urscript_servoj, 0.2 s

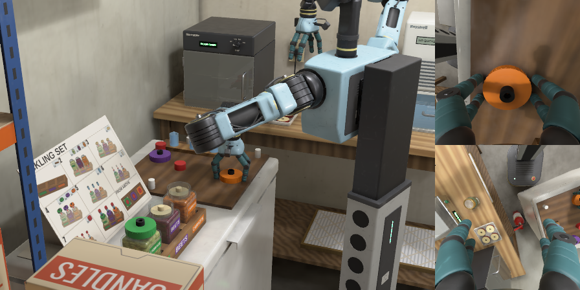R joints -8 133 37 119 -41 88 136, 348 -219 358, 0 0 -100, 0 100 0, 112, tips 19 -66 131, 19 66 131, -19 66 131, -19 -66 131. L joints 54 65 -79 132 -116 84 99, 329 206 28, 0 0 -100, 85 53 0, 77, tips 18 46 131, 19 -47 131, -19 -48 131, -19 47 131. Torso joints 735. Base. Camera -855 1550 905, 62 -67 -40, -73 -68 0
servoj([-0.1354, 2.3220, 0.6527, 2.0727, -0.7170, 1.5354, 2.3687]) # right
rq_move(0) # right
set_thumb([0.019, -0.066, 0.131]) # right
set_index([0.019, 0.066, 0.131]) # right
set_middle([-0.019, 0.066, 0.131]) # right
set_ring([-0.019, -0.066, 0.131]) # right
servoj([0.9347, 1.1354, -1.3771, 2.3111, -2.0315, 1.4646, 1.7356]) # left
rq_move(78) # left
set_thumb([0.018, 0.046, 0.131]) # left
set_index([0.019, -0.047, 0.131]) # left
set_middle([-0.019, -0.048, 0.131]) # left
set_ring([-0.019, 0.047, 0.131]) # left
set_torso([0.735])
set_base([0.000, 0.000, 0.0000])

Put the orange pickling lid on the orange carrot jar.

rq_move(130) # left
set_thumb([0.018, 0.034, 0.131]) # left
set_index([0.019, -0.035, 0.131]) # left
set_middle([-0.019, -0.035, 0.131]) # left
set_ring([-0.019, 0.035, 0.131]) # left
set_base([0.000, 0.000, -0.0001])
